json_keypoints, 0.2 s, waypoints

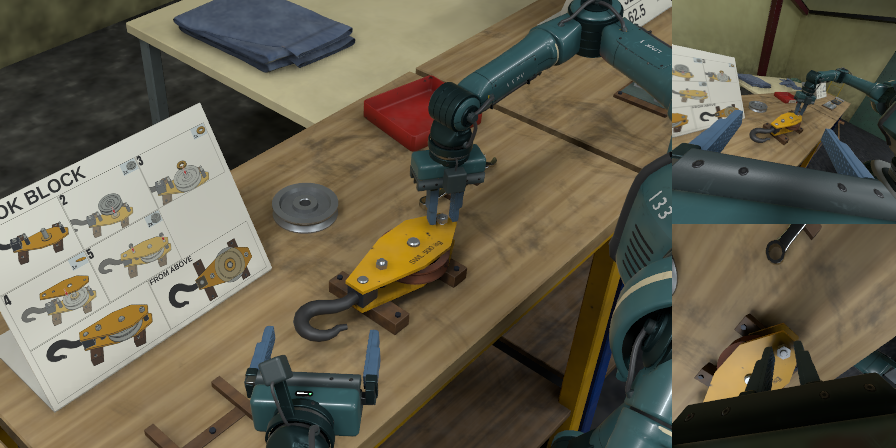R 442 -171 87, 1 0 -100, -80 -60 0, 28. L 438 319 261, 28 -96 -7, -95 -29 7, 110. Base. Camera 140 946 996, 31 -71 -63, -91 -40 0
{"right": {"points": [440.8, -171.1, 206.9, 460.9, -157.1, 87.0, 422.6, -185.7, 86.8]}, "left": {"points": [403.8, 434.1, 269.1, 375.6, 300.7, 265.6, 499.8, 338.0, 255.9]}, "base": [0.0, 0.0, 0.000]}

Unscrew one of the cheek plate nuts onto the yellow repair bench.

{"right": {"points": [439.8, -170.9, 207.2, 451.0, -167.6, 87.3, 432.3, -174.6, 87.1]}, "left": {"points": [403.8, 434.3, 269.0, 375.6, 300.8, 265.5, 499.8, 338.2, 255.8]}}
